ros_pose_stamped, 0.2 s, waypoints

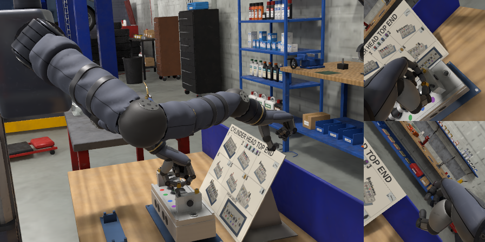R 666 -278 1093, 38 -4 -92, 87 33 35, 12, tips 17 28 107, 17 66 108, 6 43 74, -9 40 66, -21 39 59. L 415 -104 951, 0 1 -100, -98 17 0, 2, tips 18 -34 106, 19 -57 108, 6 -45 63, -10 -43 56, -22 -42 51. Base. Camera 53 -1274 1452, 30 92 -23, 95 -32 -5
right_pose: {position: {x: 0.6658, y: -0.2777, z: 1.0930}, orientation: {x: 0.568, y: 0.799, z: 0.099, w: 0.170}}
right_gripper: {position: 0.0116}
right_thumb: {thumb_x: 0.0171, thumb_y: 0.0278, thumb_z: 0.1067}
right_index: {index_x: 0.0173, index_y: 0.0657, index_z: 0.1081}
right_middle: {middle_x: 0.0061, middle_y: 0.0432, middle_z: 0.0736}
right_ring: {ring_x: -0.0095, ring_y: 0.0400, ring_z: 0.0658}
right_little: {little_x: -0.0215, little_y: 0.0390, little_z: 0.0594}
left_pose: {position: {x: 0.4155, y: -0.1040, z: 0.9506}, orientation: {x: -0.643, y: 0.766, z: 0.002, w: 0.002}}
left_gripper: {position: 0.0023}
left_thumb: {thumb_x: 0.0177, thumb_y: -0.0337, thumb_z: 0.1062}
left_index: {index_x: 0.0192, index_y: -0.0574, index_z: 0.1079}
left_middle: {middle_x: 0.0062, middle_y: -0.0447, middle_z: 0.0631}
left_ring: {ring_x: -0.0099, ring_y: -0.0431, ring_z: 0.0558}
left_little: {little_x: -0.0218, little_y: -0.0419, little_z: 0.0505}
base: {forward: 0.0000, left: 0.0000, turn_left: 0.000}

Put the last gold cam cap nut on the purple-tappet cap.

right_pose: {position: {x: 0.6648, y: -0.2766, z: 1.0929}, orientation: {x: 0.568, y: 0.799, z: 0.099, w: 0.171}}
right_gripper: {position: 0.0124}
right_thumb: {thumb_x: 0.0160, thumb_y: 0.0277, thumb_z: 0.1072}
right_index: {index_x: 0.0173, index_y: 0.0656, index_z: 0.1081}
right_middle: {middle_x: 0.0061, middle_y: 0.0435, middle_z: 0.0736}
right_ring: {ring_x: -0.0095, ring_y: 0.0399, ring_z: 0.0658}
right_little: {little_x: -0.0211, little_y: 0.0391, little_z: 0.0590}
left_pose: {position: {x: 0.4130, y: -0.1091, z: 0.9454}, orientation: {x: -0.635, y: 0.773, z: 0.000, w: 0.001}}
left_gripper: {position: 0.0001}
left_thumb: {thumb_x: 0.0180, thumb_y: -0.0395, thumb_z: 0.1036}
left_index: {index_x: 0.0203, index_y: -0.0496, index_z: 0.1031}
left_middle: {middle_x: 0.0063, middle_y: -0.0443, middle_z: 0.0631}
left_ring: {ring_x: -0.0102, ring_y: -0.0425, ring_z: 0.0561}
left_little: {little_x: -0.0213, little_y: -0.0415, little_z: 0.0508}
base: {forward: 0.0000, left: 0.0001, turn_left: 0.000}
